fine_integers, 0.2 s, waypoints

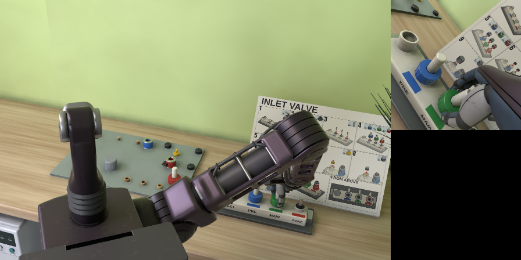R 257 -561 61, 0 0 -100, 95 -33 0, 32, tips 13 16 104, 20 61 105, 5 62 105, -8 33 50, -18 33 45. Base. Camera -581 62 877, 79 -33 -51, -36 -93 5
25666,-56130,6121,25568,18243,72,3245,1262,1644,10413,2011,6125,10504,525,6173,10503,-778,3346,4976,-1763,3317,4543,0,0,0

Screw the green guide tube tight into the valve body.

25751,-56226,6170,29112,11832,28,1798,1530,3769,9829,1894,5234,10322,498,5117,10141,-783,3351,4860,-1736,3314,4467,4,1,3
